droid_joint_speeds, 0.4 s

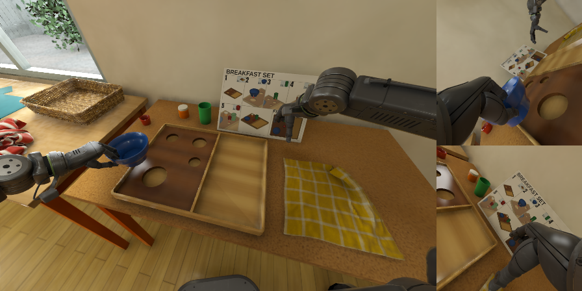R joints 114 66 -107 120 70 -69 58, 508 -255 175, 0 0 -100, 100 0 0, 81, tips 13 -10 103, 18 89 104, 3 90 105, -11 90 102, -24 88 86. L joints 24 88 -37 115 144 -24 -68, 477 274 118, 34 -40 -85, -56 64 -52, 0, tips 14 -29 104, 17 -42 105, 3 -38 104, -10 -39 101, -22 -43 91. Torso joints 612. Base. Camera 134 -8 504, 70 -7 -71, -10 -99 0

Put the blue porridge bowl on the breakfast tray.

[0.00, 0.00, 0.00, 0.00, 0.00, 0.00, 0.00, 0.00, 0.000, 0.000, 0.000, 0.000, 0.000, 0.000, 0.000, 0.000, 0.000, 0.000, 0.000, 0.000, 0.000, 0.000, 0.000, -0.17, -0.08, -0.14, 0.25, -0.30, 0.37, 0.09, 1.00, 0.000, 0.000, 0.000, 0.000, 0.000, 0.000, 0.000, 0.000, 0.000, 0.000, 0.000, 0.000, 0.000, 0.000, 0.000, 0.000, 0.000, 0.000, 0.000]
